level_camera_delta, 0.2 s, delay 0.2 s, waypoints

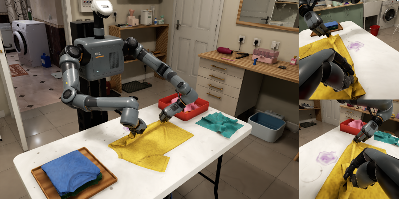R -62 668 990, -30 91 30, 72 1 69, 0, tips 9 51 118, 23 42 118, 6 46 64, -14 43 56. L 108 696 1195, -32 88 34, 73 0 69, 0, tips 17 -42 121, 24 -56 123, 6 -57 123, -14 -43 56. Base. Camera 735, 2 43 90, 100 -4 0

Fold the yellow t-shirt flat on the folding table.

R475492524500500500500t512521489i499486490m500499500r500500500 L491500511500500500500t501492497i500505498m500504498r500500500 B500500500
